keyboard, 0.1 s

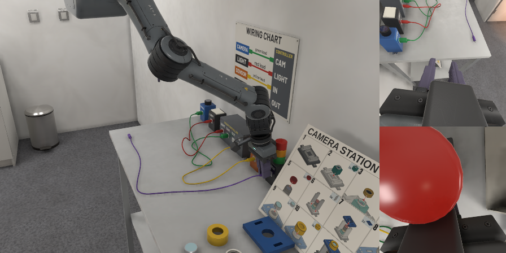R 246 631 990, 18 98 7, 37 0 -93, 12. L -137 503 1657, 11 57 -82, -99 0 -13, 30. Base. Camera 685, 0 42 91, 100 1 0

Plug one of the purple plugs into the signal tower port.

R> d2 w1 x12
